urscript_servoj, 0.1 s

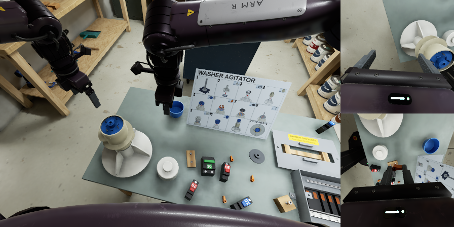R joints 117 6 -110 93 -71 26 94, 453 30 1043, 0 0 -100, 99 -13 0, 26. L joints 129 50 -138 96 -71 22 99, 502 340 1021, 0 0 -100, -50 -87 0, 110. Torso joints 763. Base. Camera 129 6 1464, 58 3 -81, 5 -100 0
servoj([2.0427, 0.0995, -1.9221, 1.6185, -1.2470, 0.4485, 1.6448]) # right
rq_move(195) # right
servoj([2.2540, 0.8789, -2.4100, 1.6810, -1.2407, 0.3783, 1.7359]) # left
rq_move(0) # left
set_torso([0.763])
set_base([0.000, 0.000, 0.0000])

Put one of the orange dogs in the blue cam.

servoj([2.0425, 0.0998, -1.9227, 1.6174, -1.2466, 0.4488, 1.6436]) # right
rq_move(255) # right
servoj([2.2531, 0.8773, -2.4096, 1.6796, -1.2404, 0.3789, 1.7358]) # left
set_base([-0.005, 0.051, -0.0067])
